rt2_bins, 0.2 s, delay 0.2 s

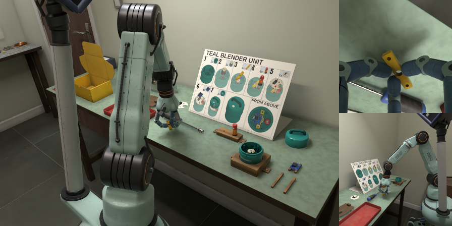R 342 217 38, 2 2 -100, 2 100 2, 12, tips 0 -14 132, 15 8 133, -11 4 131. Base. Camera -364 -526 687, 60 63 -50, 68 -73 -10

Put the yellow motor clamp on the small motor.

0 129 113 138 137 123 81 255 128 128 128 128 128 128 128 128 128 128 128 128
